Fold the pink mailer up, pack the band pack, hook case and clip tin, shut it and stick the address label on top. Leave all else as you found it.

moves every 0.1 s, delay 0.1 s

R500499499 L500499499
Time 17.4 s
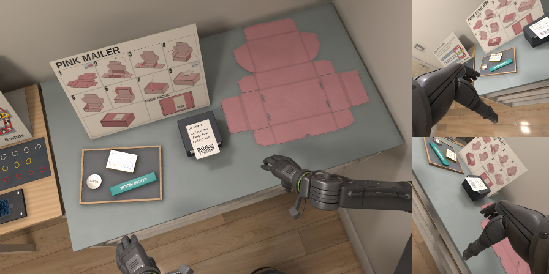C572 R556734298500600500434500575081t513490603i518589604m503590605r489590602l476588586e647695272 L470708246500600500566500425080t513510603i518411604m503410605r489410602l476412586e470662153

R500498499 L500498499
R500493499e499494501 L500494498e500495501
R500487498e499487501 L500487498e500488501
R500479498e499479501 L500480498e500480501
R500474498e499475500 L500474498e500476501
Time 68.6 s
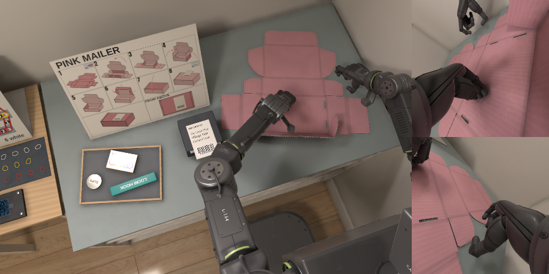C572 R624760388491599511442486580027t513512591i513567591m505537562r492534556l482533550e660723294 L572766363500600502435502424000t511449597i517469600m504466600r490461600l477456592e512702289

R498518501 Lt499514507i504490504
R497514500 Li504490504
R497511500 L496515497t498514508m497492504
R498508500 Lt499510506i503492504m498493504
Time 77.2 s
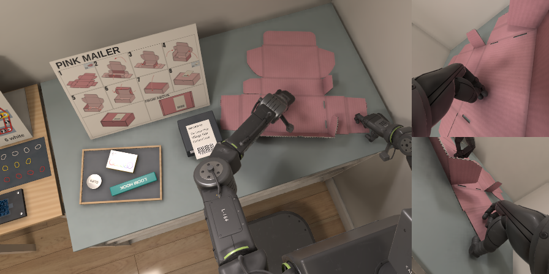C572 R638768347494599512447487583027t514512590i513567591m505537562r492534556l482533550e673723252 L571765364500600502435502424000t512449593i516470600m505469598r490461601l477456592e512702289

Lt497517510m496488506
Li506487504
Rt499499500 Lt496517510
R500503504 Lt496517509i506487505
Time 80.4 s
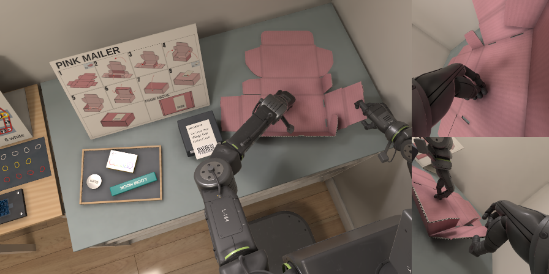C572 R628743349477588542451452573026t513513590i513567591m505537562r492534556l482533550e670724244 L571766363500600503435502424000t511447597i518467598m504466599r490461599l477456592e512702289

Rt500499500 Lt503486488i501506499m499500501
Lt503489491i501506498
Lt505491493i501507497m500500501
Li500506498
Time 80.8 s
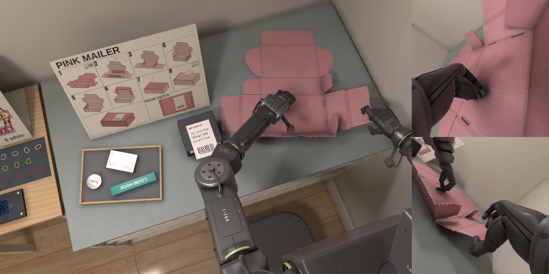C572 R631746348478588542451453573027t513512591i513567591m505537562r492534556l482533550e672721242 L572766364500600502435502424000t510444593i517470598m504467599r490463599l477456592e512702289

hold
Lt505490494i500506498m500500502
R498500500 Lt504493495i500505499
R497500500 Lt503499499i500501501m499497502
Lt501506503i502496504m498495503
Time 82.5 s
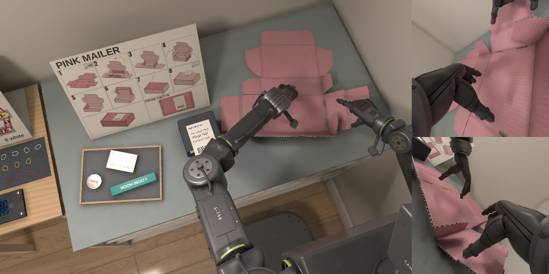C572 R613745355480592533440462570060t514490603i513589604m505537562r492534556l482533550e663729260 L569749362500600503438502422080t508512602i521410604m498413605r488412602l476414587e501696289

R446496520493490494500 L467482480507481498500t502500500i499500500r502499500
R446496520494490494500 L464491480507479497500t502499501m500499500
R447496520494491494500 L464493479507479497500i499501501m502500500
R447495520494491494500 L463494479507478498500t501499501
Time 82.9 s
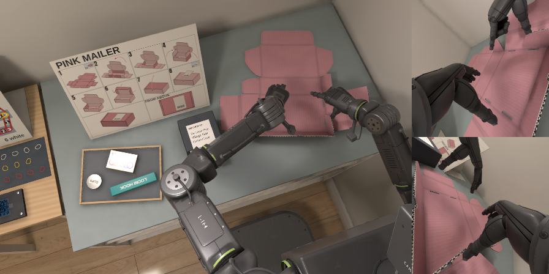C572 R594745362484596523430473566061t512489603i513589604m505537562r492534556l482533550e652732279 L558742356501599511457510410080t511513602i520409604m500409605r489410602l476412586e489699279

R447495520494491494500 L463494478508478498500i499501500m501500500
R447496520494490494500 L463494479508478498500m501500500
R446496520494490494500 L464494479508479498500t501499500
R446496520493490495500e465479550 L464494479507479498500i499498499m501501500e483508471
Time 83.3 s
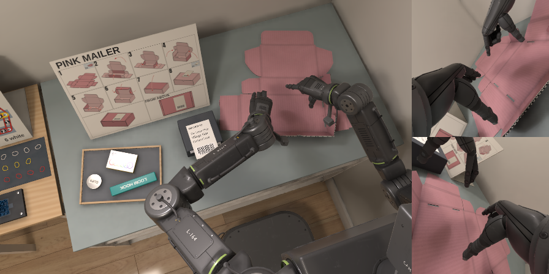C572 R576743368490599514421484559061t513489603i513589604m505537562r492534556l482533550e639729296 L545740349500598520481520404080t512511603i519413605m502409605r490410602l476412586e482704268

R446496520493491495500e467473550 L464494479507479498500t501500500e484506472
R448496521494491495500e468467550 L464494479508478498500m501501500e486506473
R451496519495491495500e469464545 L467495481507480499500t500500501
R459496516495492496500e473465537 L472495484506483499500
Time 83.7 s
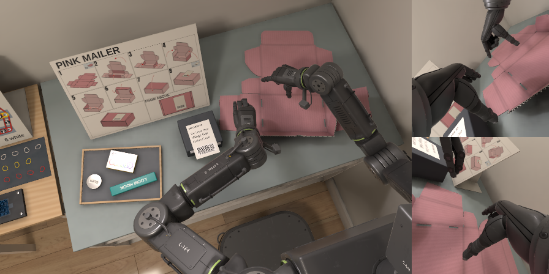C572 R557743375496600505414494550061t513489603i513589604m505537562r492534556l482533550e627718312 L533738342496596529506529404080t513511603i518414605m503410605r490410602l476412586e477706258

R469497512496495497500e478470528 L479496487505487499500
R479498508498497499500e484479518 L486497491504490499500
R488499504499498500500e491486511 L491499494502494500500
hold
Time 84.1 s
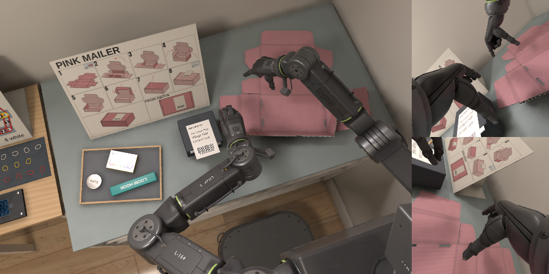C572 R547742379500600500411500545061t513489603i513589604m505537562r492534556l482533550e621710320 L526737338493594533521534408080t512511603i518414605m503410605r490410602l476412586e475707253

hold
R500500500
L501499499
hold
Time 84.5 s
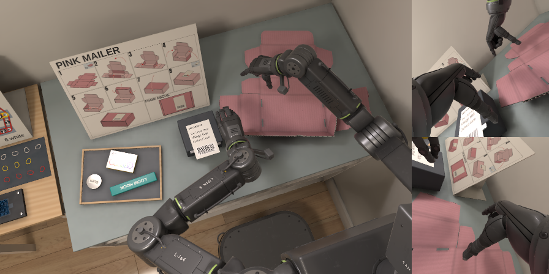C572 R546742379500600500410500544061t513489603i513589604m505537562r492534556l482533550e621709320 L525737338492594533522534409080t512511603i518414605m503410605r490410602l476412586e475706253

hold
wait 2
R503499498 L502500500
hold
R503499498
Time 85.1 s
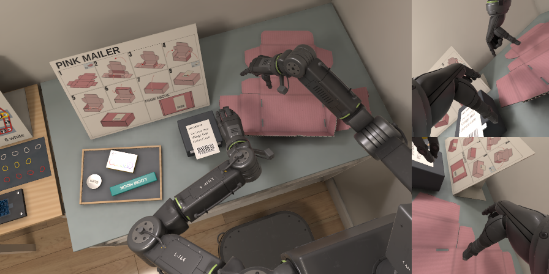C572 R546742379500600500410500544061t513489603i513589604m505537562r492534556l482533550e621709320 L525737338492594533522534409080t512511603i518414605m503410605r490410602l476412586e475707253

hold
hold
hold
B500502497
B498507488
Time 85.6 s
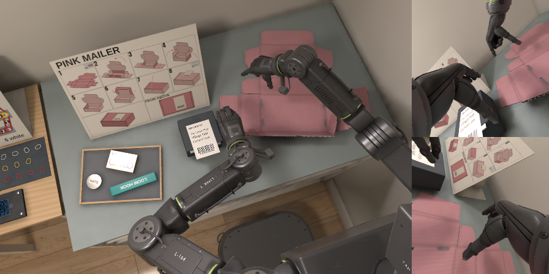C572 R546742379500600500410500544061t513489603i513589604m505537562r492534556l482533550e622710320 L525737338492594533522534409080t512511603i518414605m503410605r490410602l476412586e475707254

B497514474
B495521460
B494527447
B494532438
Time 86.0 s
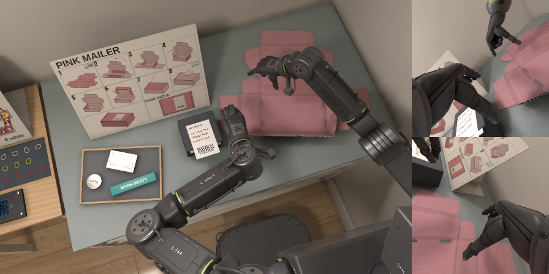C572 R554742379500600500415500552061t513489603i513589604m505537562r492534556l482533550e624710311 L530737339495594534514534407080t512511603i518414605m503410605r490410602l476412586e471707261

B494536430
B493539425
B492541423
B493540425
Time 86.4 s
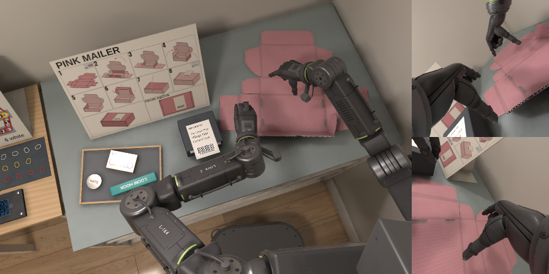C572 R572742375500600500427500568061t513489603i513589604m505537562r492534556l482533550e627710294 L540737342502594534494534406080t512511603i518413605m503410605r490410602l476412586e467707277

B493538428
B494534434
B494529443
B495524455
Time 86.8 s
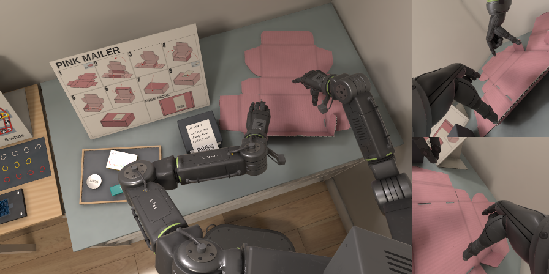C572 R588742367500600500443500582061t513489603i513589604m505537562r492534556l482533550e625709278 L550737341509594533476534409080t512511603i518413605m503410605r490410602l476412586e465707293

B496517467
B498510481
hold
hold
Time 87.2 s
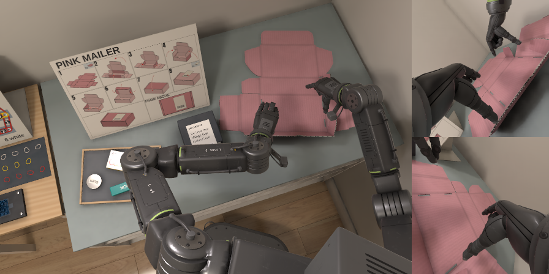C572 R594742363500600500450500586061t513489603i513589604m505537562r492534556l482533550e624710273 L554737341512594532468534412080t512511603i518413605m503410605r490410602l476412586e465707298

hold
hold
hold
hold
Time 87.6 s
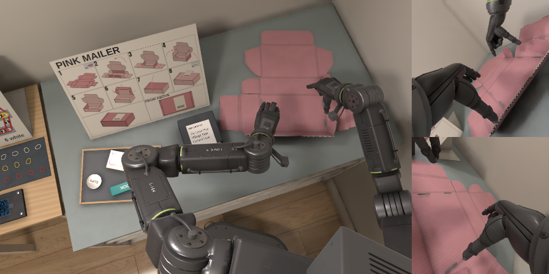C572 R594742364500600500449500586061t513489603i513589604m505537562r492534556l482533550e624710273 L554737341512594532468534412080t512511603i518413605m503410605r490410602l476412586e465707298

hold
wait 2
Li499498499m500512500r500505501l500501501
Li497498499m501533492r500528498l501515506
Li496498499m501547473r501552478l505542501
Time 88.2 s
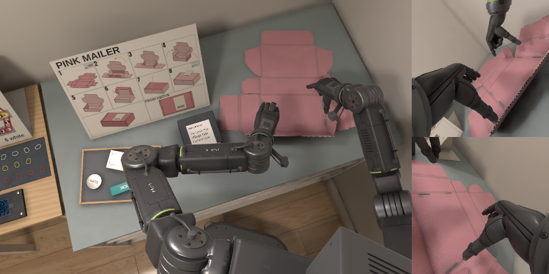C572 R594742364500600500449500586061t513489603i513589604m505537562r492534556l482533550e624710273 L554737341512594532468534412080t512511603i517413605m503416605r490413603l476413586e465707298

Li496498499m502540463r501548460l506554479
Lm501522469r502528457l504539462
Lm501506482r501508475l502516464
Lm501502494r501501492
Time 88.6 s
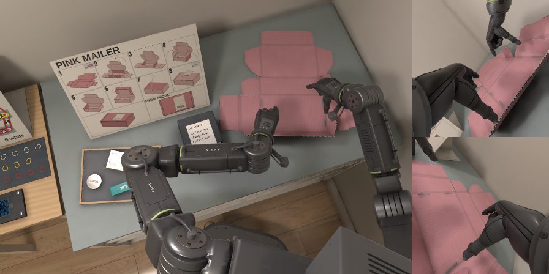C572 R594742364500600500449500586061t513489603i513589604m505537562r492534556l482533550e624710273 L554737341512594532468534412061t512510603i513411604m505463568r491466562l482468562e465707298

Lm500500496r500500498l501499493
R499504499 L499502499r500500498
R497515499e501499500 L497507500m500500498
R495530500e499501500 L493514502r500500498
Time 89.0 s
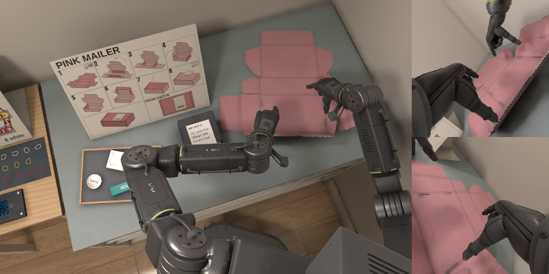C572 R594743364500600500449500586061t513489603i513589604m505537562r492534556l482533550e624710273 L554737341512594532468534412061t512511603i513411604m505463563r492467558l482467550e465707297

R493547500e492504500 L489522504
R492554500 L488526505
R494551499 L489524505
R496539499 L491519503
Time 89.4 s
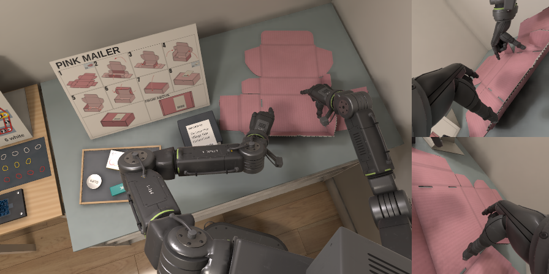C572 R591758364500600500449500586061t513489603i513589604m505537562r492534556l482533550e621711273 L550745342511594532468534411061t512511603i513411604m505463562r492467556l482467550e462708294

R498527499 L494512502
R499516499 L497507500
hold
R501510498t501503501
